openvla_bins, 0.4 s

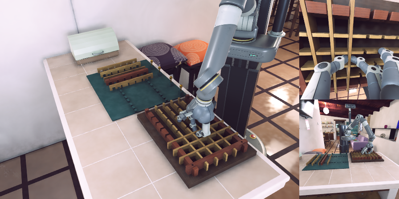R 205 137 1047, -1 73 68, -44 -61 65, 2, tips 0 -13 175, 30 94 176, 0 11 177, -30 95 176. Base. Camera 794, -6 -81 -58

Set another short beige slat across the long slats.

127 128 128 128 128 128 7 128 112 134 128 128 128 128 151 140 128 128 128 128 128 128
